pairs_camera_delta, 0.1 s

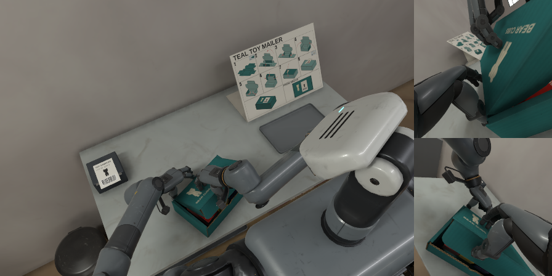R 11 175 1035, 4 60 80, -77 -49 40, 56, tips 16 8 124, 27 81 125, 6 81 125, -13 40 67. L -84 182 1154, 30 45 84, -53 81 -24, 85, tips 17 4 124, 28 -97 125, 6 -97 125, -13 -41 67. Base. Camera 1074, -7 -61 -79

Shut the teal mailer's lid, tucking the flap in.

R: position x=-2 y=-1 z=+3 rotation rx=+0.3 ry=-0.1 rz=+0.2 grip=-18 thumb thumb_x=+1 thumb_y=+11 thumb_z=-1 index index_x=+0 index_y=+0 index_z=+0 middle middle_x=+0 middle_y=-1 middle_z=+0 ring ring_x=+0 ring_y=+0 ring_z=+0 | L: position x=+1 y=+1 z=+0 rotation rx=+0.0 ry=+0.1 rz=+0.0 grip=+1 thumb thumb_x=+0 thumb_y=+0 thumb_z=-1 index index_x=+0 index_y=+0 index_z=+0 middle middle_x=+0 middle_y=+0 middle_z=+0 ring ring_x=+0 ring_y=+0 ring_z=+0 | base forward=+0 left=+0 turn_left=+0.0
